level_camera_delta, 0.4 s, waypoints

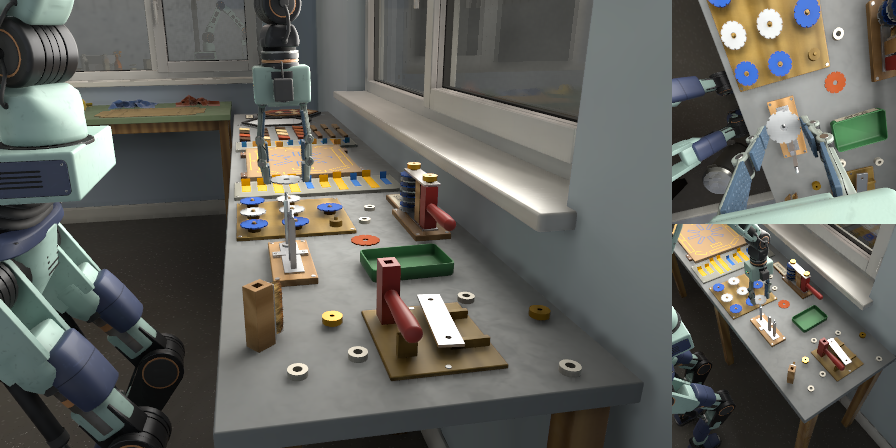R -93 232 975, 1 100 1, 99 -1 16, 56. Base. Camera 384, 0 33 95, 100 1 0

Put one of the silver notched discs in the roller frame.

R500563493499500501495 B500500500
